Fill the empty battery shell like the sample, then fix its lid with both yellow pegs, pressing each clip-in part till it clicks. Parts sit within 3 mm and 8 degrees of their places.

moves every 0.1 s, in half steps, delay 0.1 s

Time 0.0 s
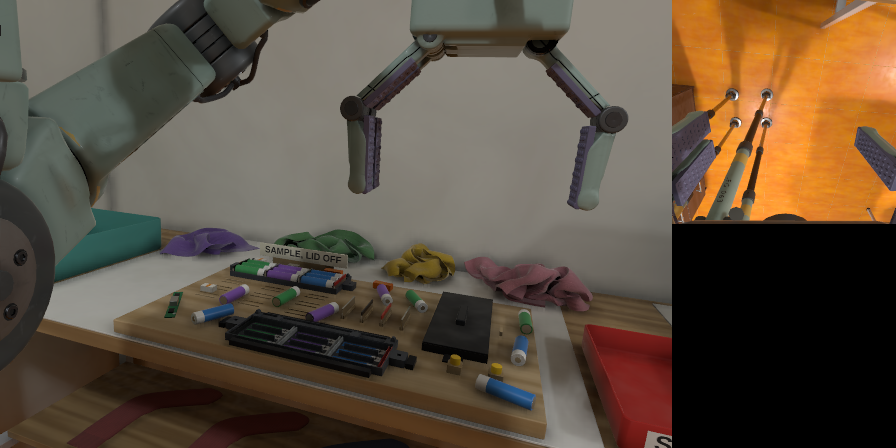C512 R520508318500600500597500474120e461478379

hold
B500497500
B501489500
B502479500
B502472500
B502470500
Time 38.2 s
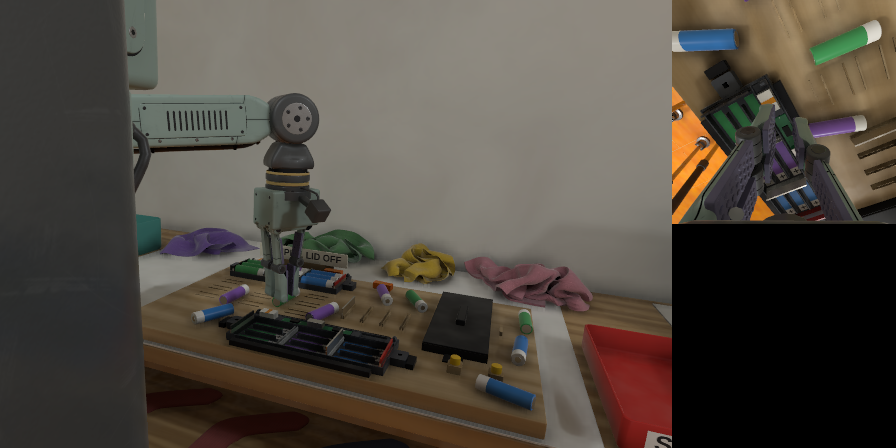C512 R483557411500600499568501573016e403504368

R541500525502406501500
R542500524502406501500
R542500524501404498500e539488521
R540500524501408498500e538492520
R540500524501408498500
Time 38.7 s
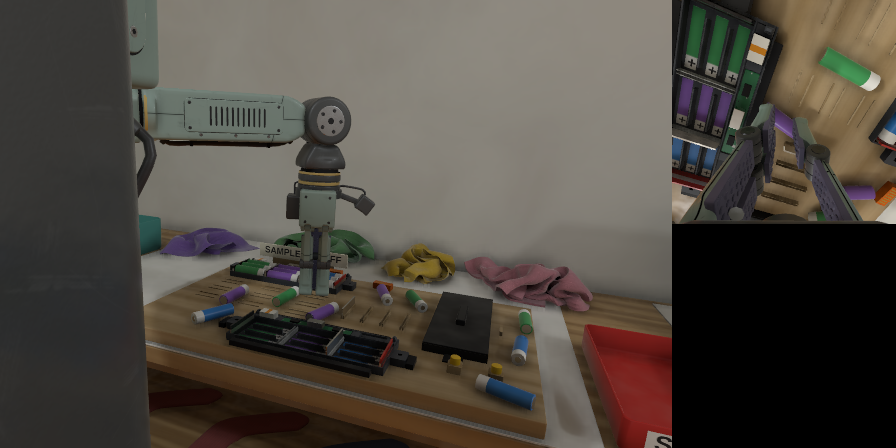C512 R494557417500600499490501599016e414499374

R542500524500406500500
R541500525500406500500
R538500523502412501500
R533502519503422500500
R527506517501436498500
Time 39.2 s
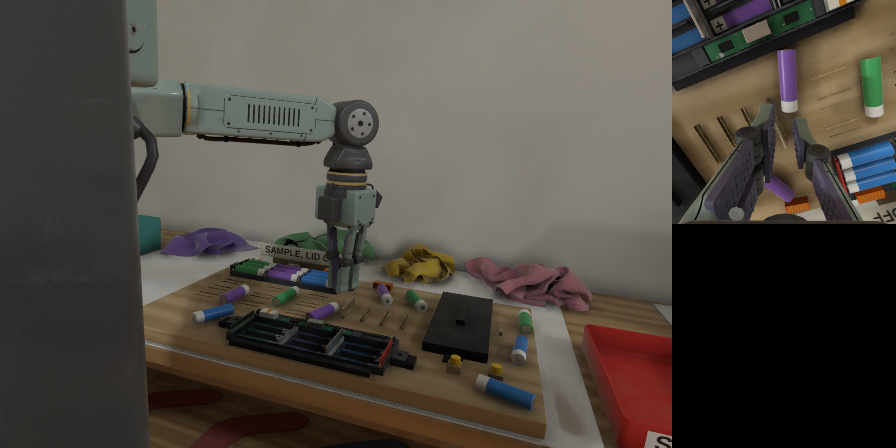C512 R505557424500600500420500560016e425496379

R518512512500458500500
R511516506500474500500
R506512502
R502506501501496498500
hold
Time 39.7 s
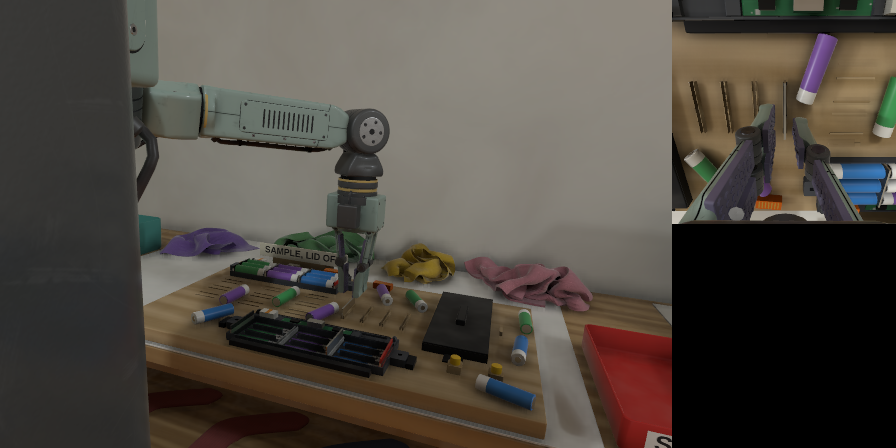C512 R508560426500600500406500535016e430496381

hold
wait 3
R500506500
R497514500
R497522500499500502500
R500524500
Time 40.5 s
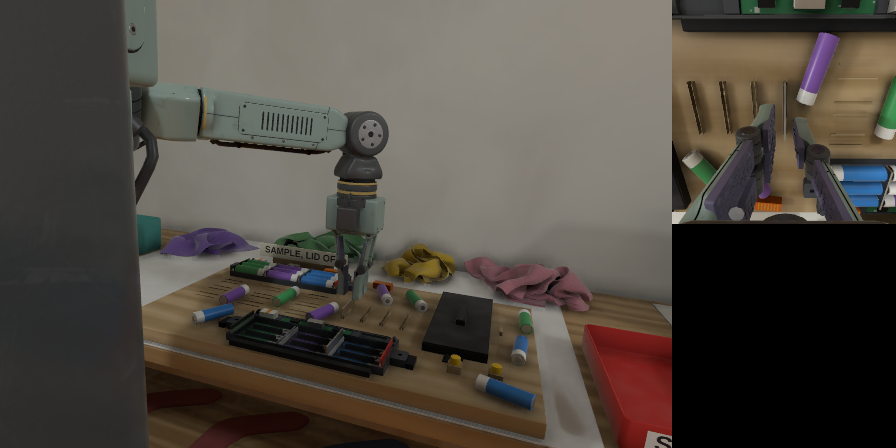C512 R508562426501600500406501535016e429496381

R503520500
R500514500502500501484
hold
R500504500
hold
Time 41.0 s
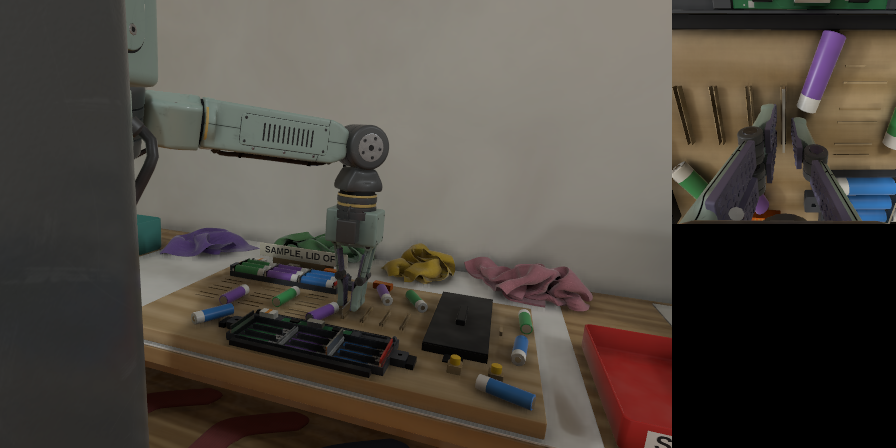C512 R508566426499600500406499535010e430498382

hold
hold
hold
hold
R500488500
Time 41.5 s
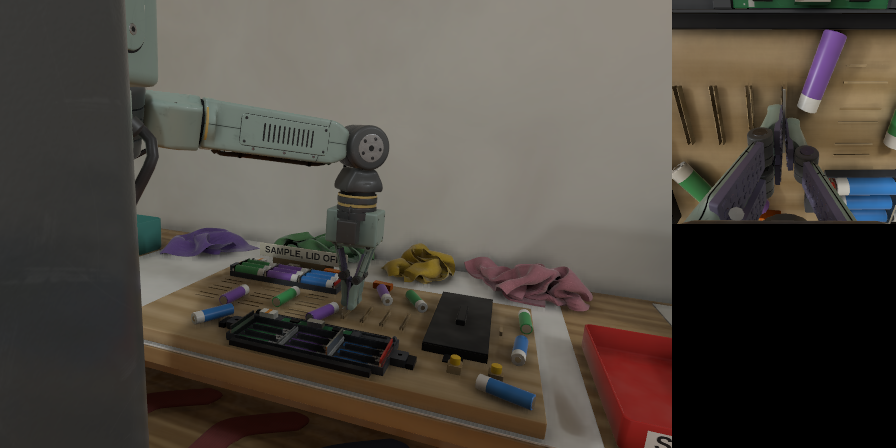C512 R508566426499600500406499535001e430498382

R498474499
R490458487
R479456472
R460470450
R444488432
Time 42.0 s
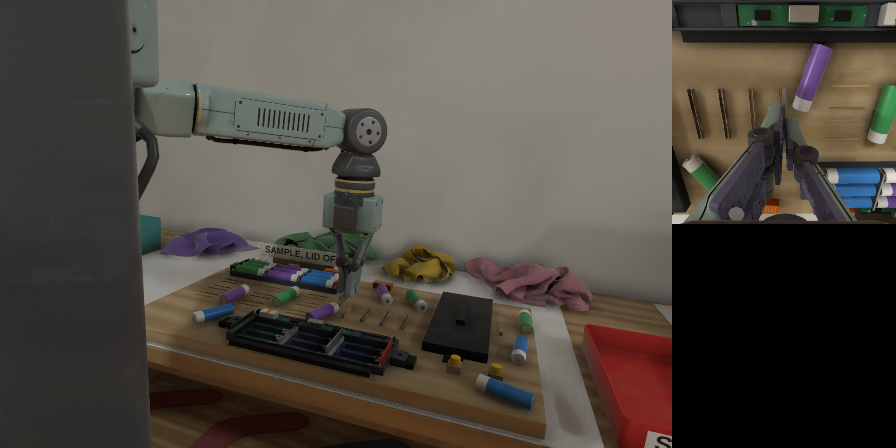C512 R506559423499600501406499535001e427494379

R434498419
R434500413
R443502424
R452506438e444502461
R465512457
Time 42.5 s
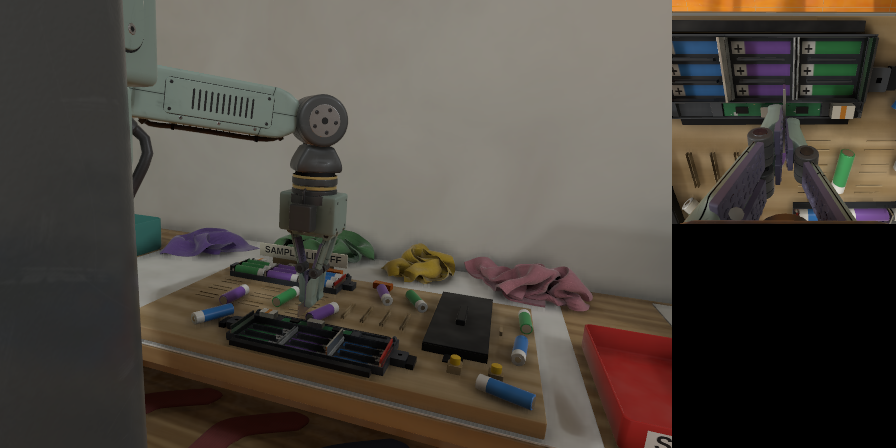C512 R491557403500600501406499535001e408489368

R479514475
R492512488
hold
hold
hold
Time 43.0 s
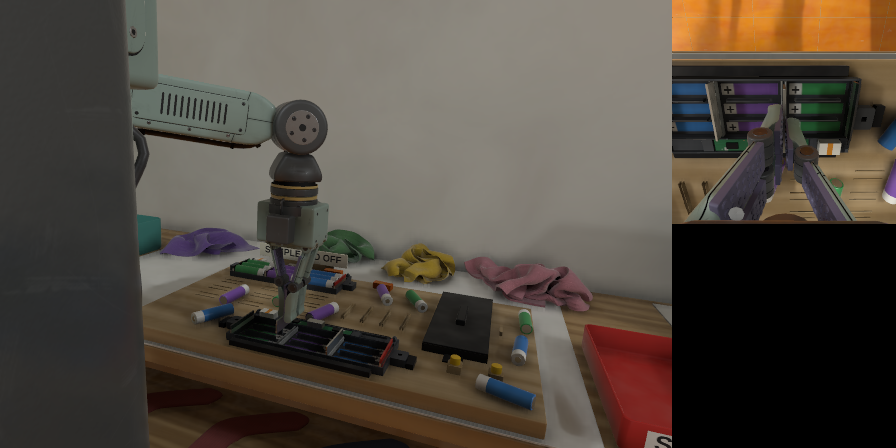C512 R486560397499600500406499535001e402491364

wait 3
R500508500498498499500
R500514500
R499522502501500498500
R500524500
R500520500
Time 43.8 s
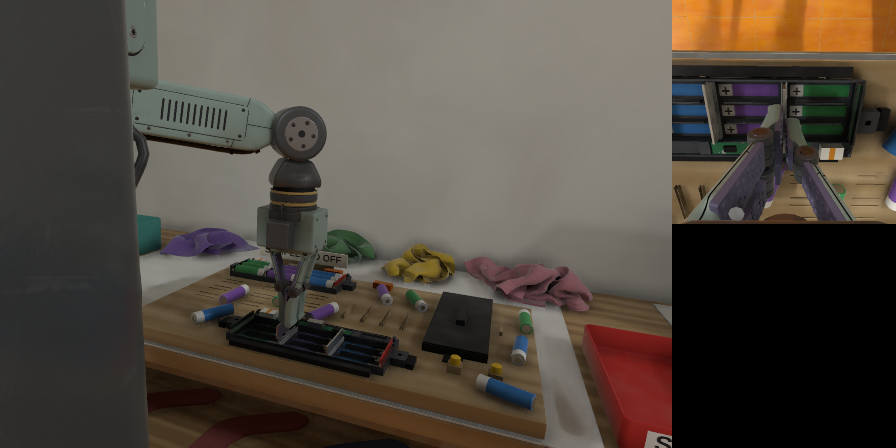C512 R486563397500600500406500534001e402492364

R500512500
hold
R500502500
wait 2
R500502500500500500510
R500502500500500500507
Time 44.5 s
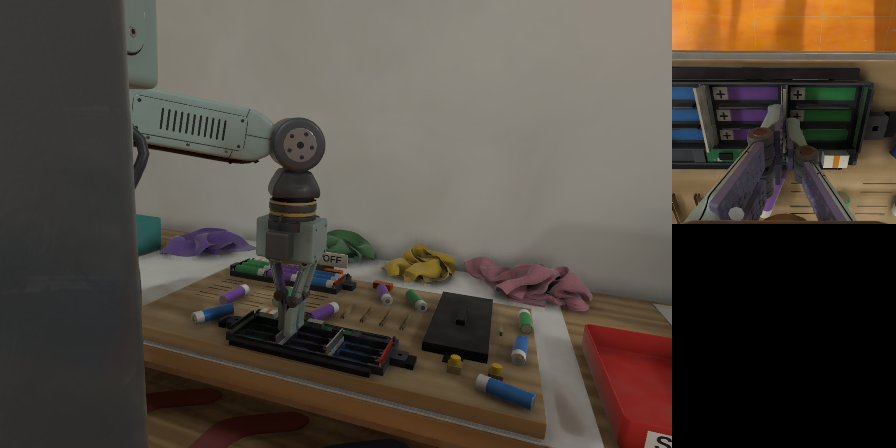C512 R486565397500600500406500535001e402493364

hold
hold
hold
hold
R500482500
R503464505500502500511
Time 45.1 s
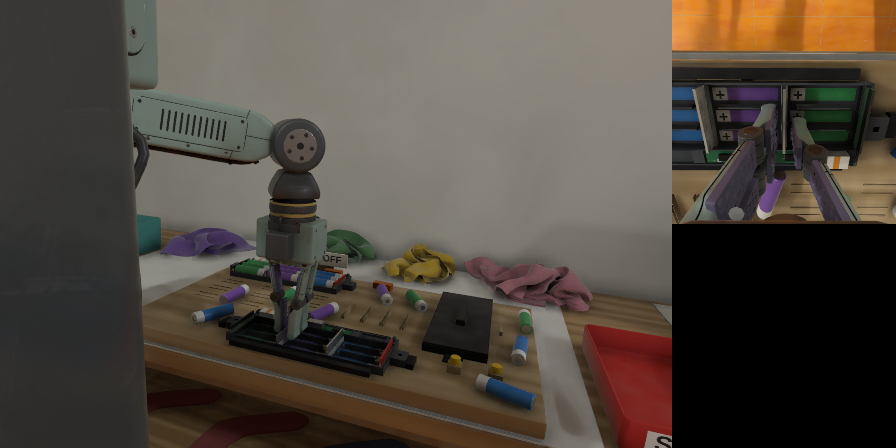C512 R486566397500600500406500535013e402493364

R516458531500512500500
R534466560500524500500
R547482579500530500500
R549496580500530500500
R537508563500524500500
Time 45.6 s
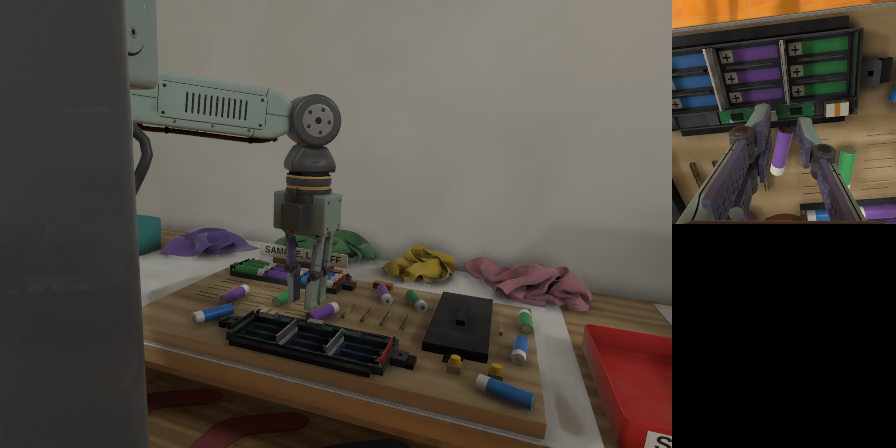C512 R491557407500600500412500547024e409492369

R521516540500516500500
R511514519
hold
R500502500503500500500
hold
